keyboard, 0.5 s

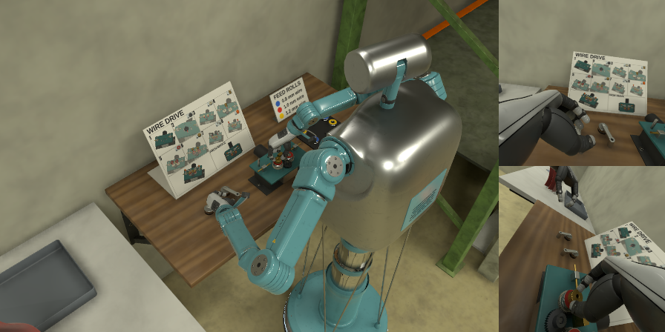R 109 1346 1294, 1 100 0, -99 1 -14, 9, tips 14 30 124, 16 64 125, 7 44 67. L -77 1304 1057, 34 67 66, 89 0 -46, 22, tips 15 -29 125, 24 -66 126, 6 -65 126. Base. Camera 1461, 0 73 68, 100 0 0

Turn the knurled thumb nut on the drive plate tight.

R> r1 e60 x9 thumb 1 0 0 middle 0 1 -3
